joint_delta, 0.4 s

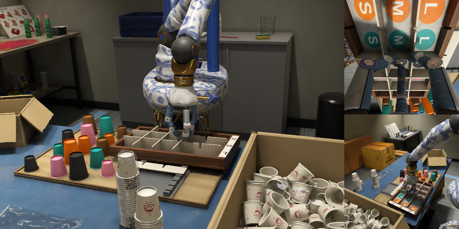R joints -51 41 -47 115 44 39 18, 482 85 83, 7 -3 -100, 74 -67 8, 23, tips 0 -19 147, 19 11 147, -16 9 147. Torso joints 501. Base. Camera 1575 227 546, -93 -15 -34, -14 99 -4

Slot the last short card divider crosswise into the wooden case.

R577499527436467555337499i498499500m499500500 B500500500
